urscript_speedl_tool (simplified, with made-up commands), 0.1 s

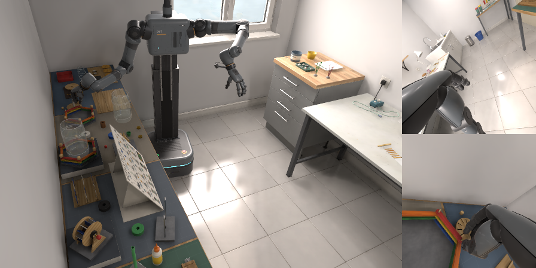R -781 1057 1691, -6 100 2, -92 -6 38, 9, tips 16 34 123, 25 60 124, 6 58 123, -13 42 57. L 257 872 1615, 1 100 1, -70 0 72, 96, tips 17 13 122, 29 -106 123, 6 -107 125, -18 -107 121. Base. Camera 1143, 3 61 80, 100 -6 0

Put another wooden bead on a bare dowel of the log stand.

right: speedl(in_tool([0.004, 0.008, 0.006, 0.00, 0.00, 0.00]), a=5)
right: rq_move(255)
right: set_thumb([0.000, 0.000, 0.000])
right: set_index([0.000, 0.000, 0.000])
right: set_middle([0.000, 0.000, 0.000])
right: set_ring([0.000, 0.000, 0.000])
left: speedl(in_tool([0.000, 0.000, 0.000, 0.00, 0.00, 0.00]), a=5)
left: rq_move(0)
left: set_thumb([0.000, 0.000, 0.000])
left: set_index([0.000, 0.000, 0.000])
left: set_middle([0.000, 0.000, 0.000])
left: set_ring([0.000, 0.000, 0.000])
set_base([0.000, 0.000, 0.00])
